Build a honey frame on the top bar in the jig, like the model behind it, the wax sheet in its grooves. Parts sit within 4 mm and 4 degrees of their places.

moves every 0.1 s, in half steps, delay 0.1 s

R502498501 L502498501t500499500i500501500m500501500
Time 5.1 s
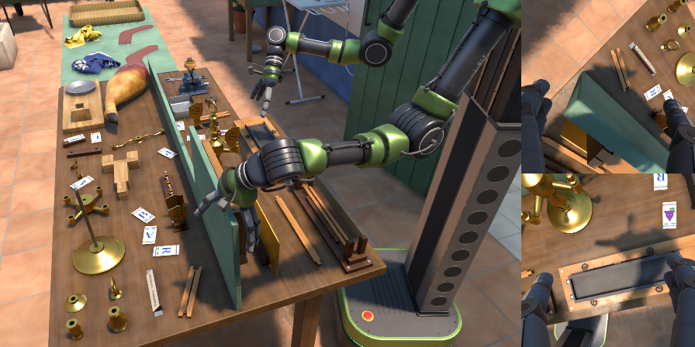C538 R499681580467594488481505598126t500425646i512574647m488574647e598629582 L480667410473596492415480548126t500575645i512426647m488426647e588623444

L505490489t500491500i500509500m500509500
L510480473497502500500t500488500i500512500m500512500
L517464446t500489500i500511500m500511500
L524450424494504501500t500489500i500511500m500511500
L532438410494504501500t500489500i500511500m500511500
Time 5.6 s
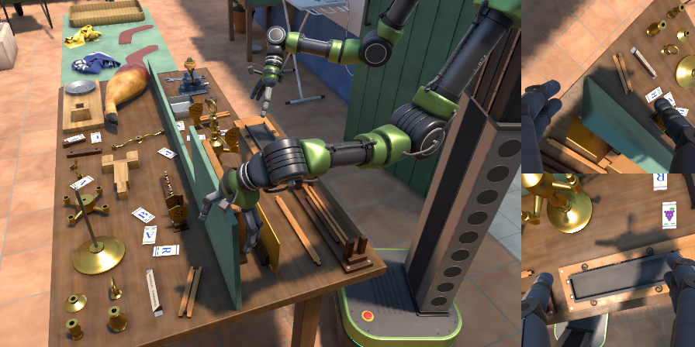C538 R499681581467594488481505598126t500425646i512574647m488574647e598628582 L482663404473596491415481549107t500563646i512439647m488439647e588622442

L540432406492506501500t500489500i500511500m500511500
L554432413489510502500t500489500i500511500m500511500
L572440426484516501500t500489500i500511500m500511500
L592462450480522501500t500489500i500511500m500511500
L608490476477528498500t500489500i500511500m500511500
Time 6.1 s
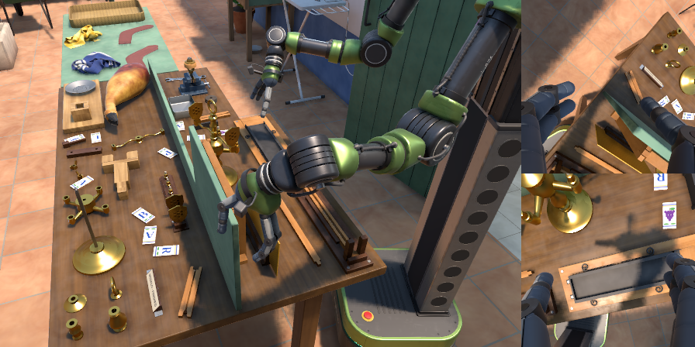C538 R499681580467594488481505598126t500425646i512574647m488574647e598628582 L492650385470594485420484557073t500546646i512456647m488456647e590620434

L617520497473532496500t500489500i500512500m500512500
L618538510473532496500t500499500i500501500m500501500
L617548519475532494500t500491498i500507499m500507499
L615554525475532494500t500495500i500505500m500505500
L615554525476532493500t500492499i500507499m500507499
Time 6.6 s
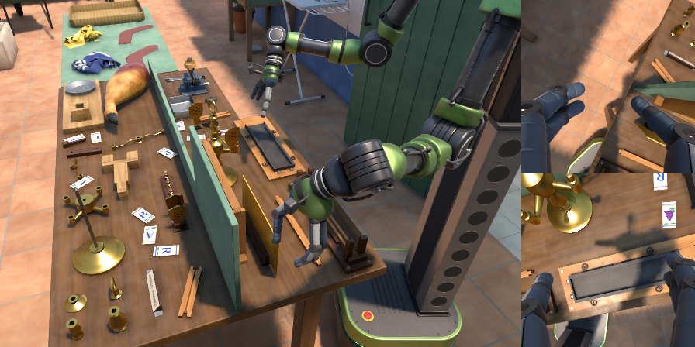C538 R499681580467594488481505598126t500425646i512574647m488574647e598628582 L517655385468591474435498576050t500534645i512467647m488467647e605628441

L615554525476532493500t500484496i500514497m500514497
L614552527477530494500t500495499i500504499m500504499
L615552528477530494500t500504501i500497501m500497501
L612550528477530494500i500494502m500494502
L606548526479528495500
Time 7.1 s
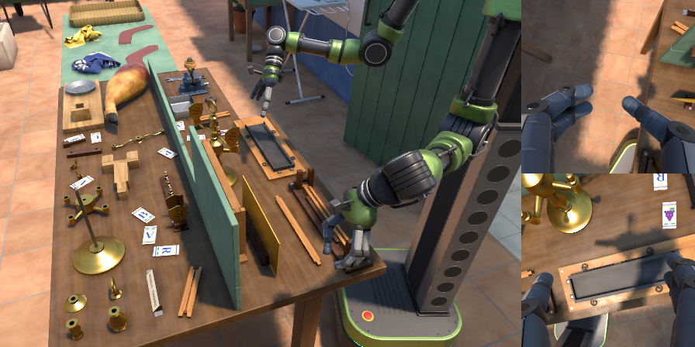C538 R499681580467594488481505598126t500425646i512574647m488574647e598628582 L542667390464587466455516588037t500527645i512473646m488473646e623634456

L591540523482524494500
L571530518486518495500
L544518511492512497500
L521508505
hold
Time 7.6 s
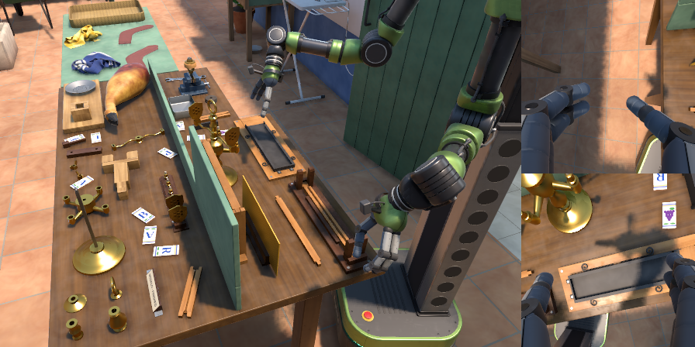C538 R499681581467594488481505598126t500425646i512574647m488574647e598628582 L558674394461584462470527591042t500530645i512471647m488471647e633634469

hold
hold
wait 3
L504498501
hold
L504498501
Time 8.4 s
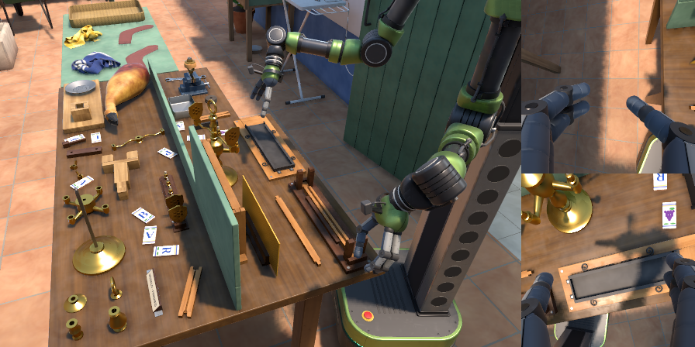C538 R499681581467594488481505598126t500425646i512574647m488574647e598628582 L558674394461584463470527592042t500530645i512471647m488471647e633634470

hold
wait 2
B497503497
B493509492
R504498498 B487516487
L506500495499500502500 B483522482
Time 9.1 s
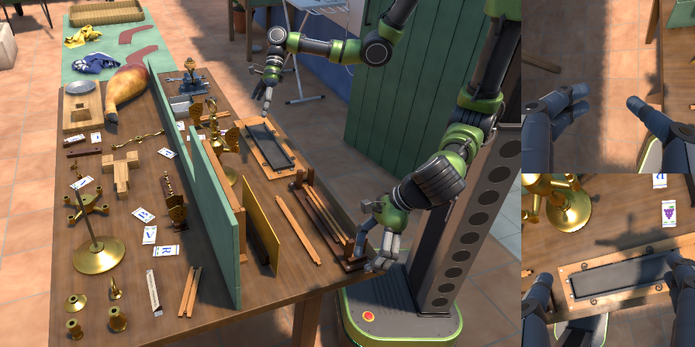C538 R501682581467594489482506598126t500425646i512574647m488574647e600628581 L558674394461584463471527592042t500530645i512471647m488471647e634634469

B478527478
B474533473
B470538469
B467543465
B464547462
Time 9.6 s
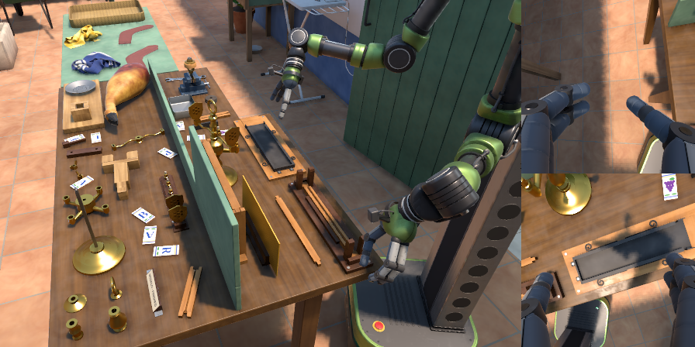C538 R519681578466594492490505599126t500425646i512574647m488574647e618629569 L560674387457584466479527594042t500530645i512471647m488471647e642634455

B461550459
B459553456
B458555454
B457557453
B456558453
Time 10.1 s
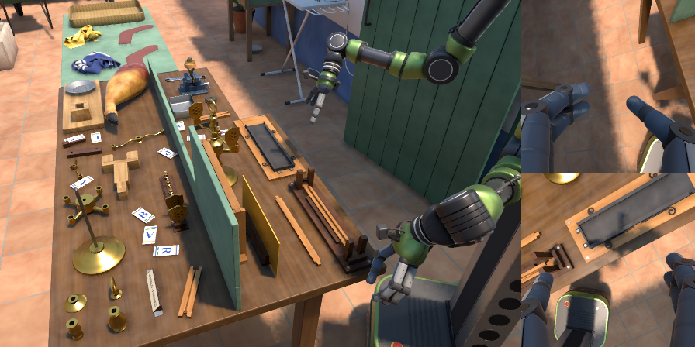C538 R550681569465594497506506600126t500425646i512574647m488574647e645628546 L560674374453584473494527596042t500530645i512471647m488471647e651634429

B456559453
B456558453
B457556454
B458554456
B460552458
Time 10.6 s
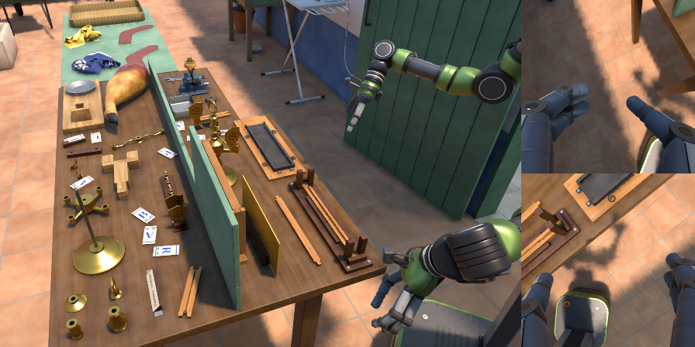C538 R581681554465594503523505597126t500425646i512574647m488574647e672628514 L558674360449584482510527596042t500530645i512471647m488471647e657634398

B463548460
B466544463
B469540467
B473535471
B477530475
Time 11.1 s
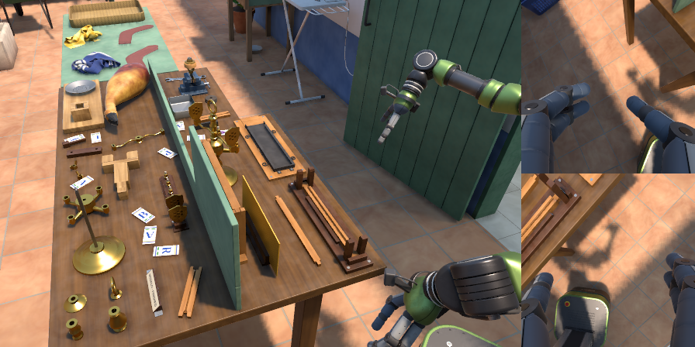C538 R605681537466594508537505593126t500425646i512574647m488574647e689628485 L554674348447584489524527593042t500530645i512471647m488471647e658634372

B481524480
B485518485
B490512490
B495506495
B499504497
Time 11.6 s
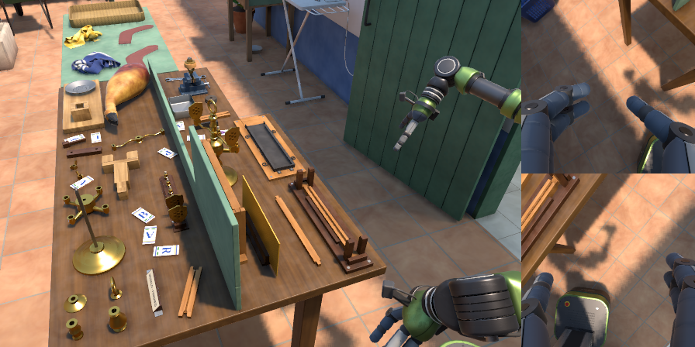C538 R616681528466594511543505590126t500425646i512574647m488574647e696628471 L552674343446584493530527591042t500530645i512471647m488471647e657634360

B502507495
R502500501 B504515490
B506524484
B508532479
B510538475
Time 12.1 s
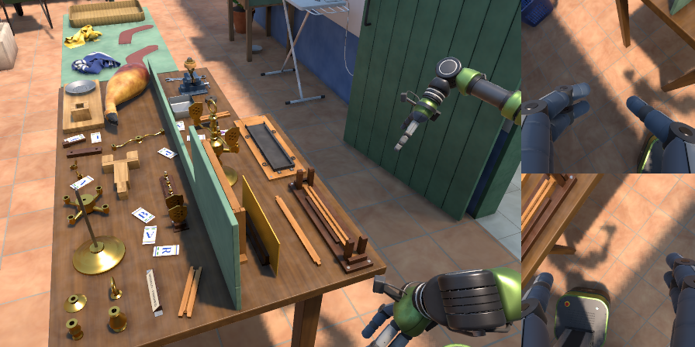C538 R616682528467594511546506589126t500425646i512574647m488574647e694628466 L547674345445584494533528590042t500530645i512471647m488471647e652634357

B512544471
B514549466
B515554463
B516558460
B517561458
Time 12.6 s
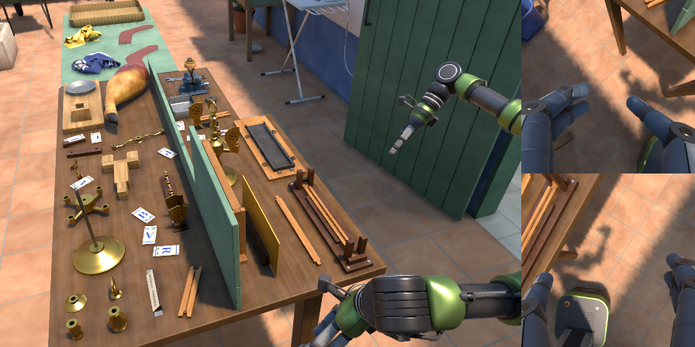C538 R612681520468594515556505583126t500425646i512574647m488574647e683628452 L522674347445584501543527586042t500530645i512471647m488471647e628634348

B518564456
B519566455
B519567455
B519566455
B519565455
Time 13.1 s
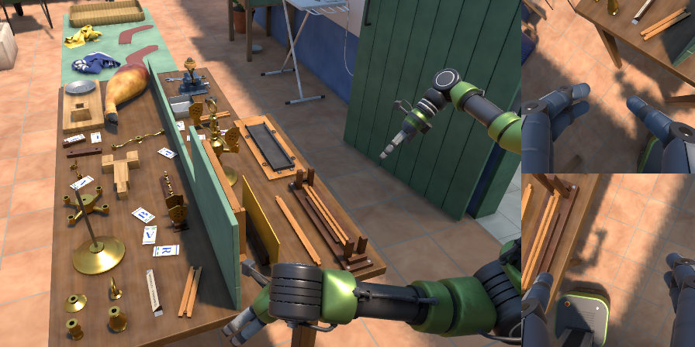C538 R605681512471594520568505573126t500425646i512574647m488574647e664628433 L488674356446584510556527578042t500530645i512471647m488471647e593634339

B518564456
B517561458
B516557461
B515553464
B513549467
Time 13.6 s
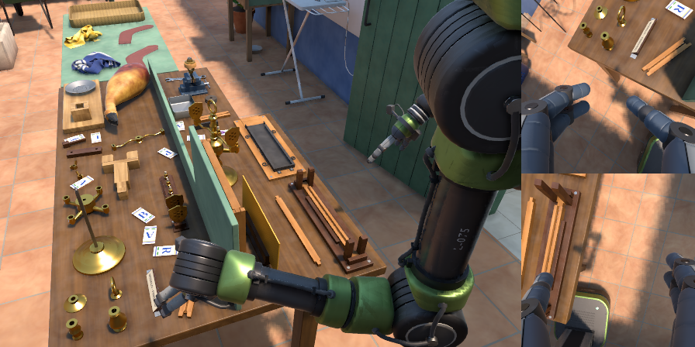C538 R597681506475594525579505561126t500425646i512574647m488574647e643628418 L457675370449584518568527568042t500530645i512471647m488471647e559634337

B511543471
B510536475
B508529480
B506522485
B503515490
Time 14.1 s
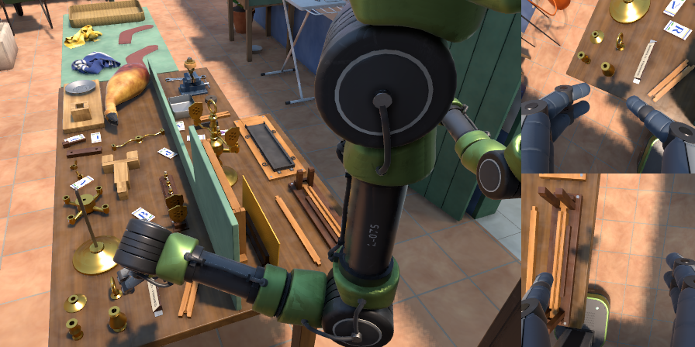C538 R591681502478594527585505553126t500425646i512574647m488574647e628628411 L438675381451584523575527561042t500530645i512471647m488471647e536634338

L506496499500500500500 B502507495
hold
hold
hold
L501500498
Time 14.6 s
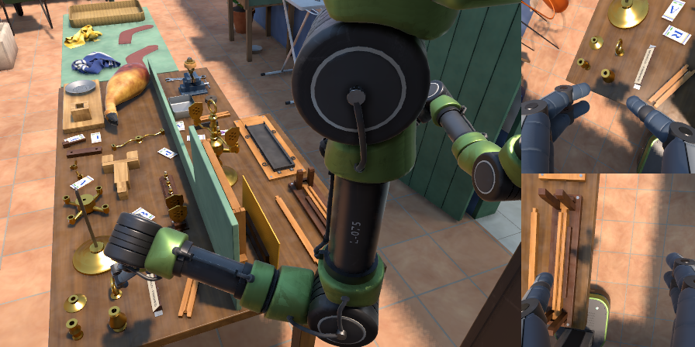C538 R591681502478594527586505551126t500425646i512574647m488574647e626628409 L435674384451584524576527559042t500530645i512471647m488471647e532634339

hold
hold
hold
hold
hold
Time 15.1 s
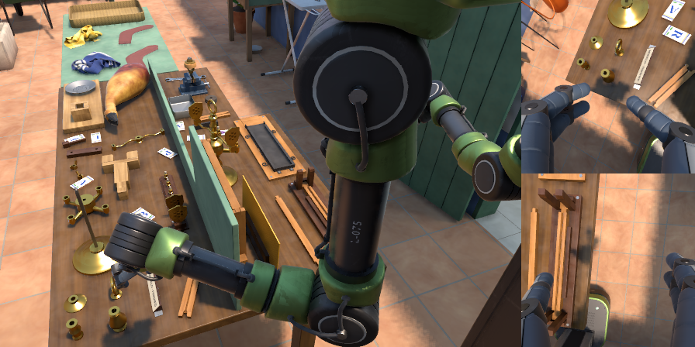C538 R591681502478594527586505551126t500425646i512574647m488574647e626628410 L435674384451584524576527559042t500530645i512471647m488471647e532634339

L507512505497506498500
L511528513493512493500
L515548523488520489500
L518562530484524484500
L522572535481528482500
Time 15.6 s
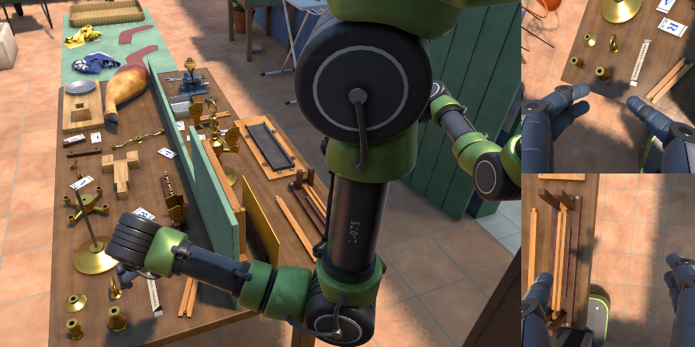C538 R591681502478594527586505551126t500425646i512574647m488574647e626628410 L437679386456586524580527554042t500530645i512471647m488471647e530634339

L525576537479530481500
L527578538479532481500
L528576540479532481500
L529576538481532479500
L529576538481532479500
